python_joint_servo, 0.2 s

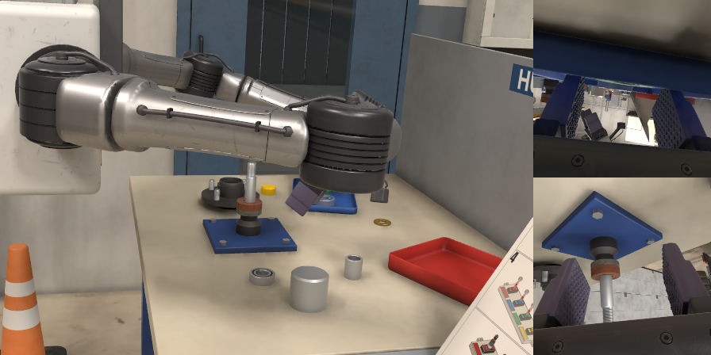R joints 89 34 -94 105 117 -78 101, 430 -76 111, -41 28 -87, -56 -83 0, 66. L joints 78 46 -96 64 138 -77 79, 586 289 27, -21 -71 -67, 96 -28 0, 62. Torso joints 291. Base. Camera 89 -1163 471, 23 93 -28, 97 -23 6
right.servo_j([1.545, 0.602, -1.647, 1.836, 2.043, -1.370, 1.763])
right.gripper.move(0.066)
left.servo_j([1.358, 0.800, -1.668, 1.111, 2.412, -1.349, 1.381])
left.gripper.move(0.062)
torso.move(0.291)
base.move(0.000, 0.000, 0.000)

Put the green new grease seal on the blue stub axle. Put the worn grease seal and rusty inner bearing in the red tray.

right.servo_j([1.476, 0.623, -1.605, 1.887, 2.114, -1.220, 1.913])
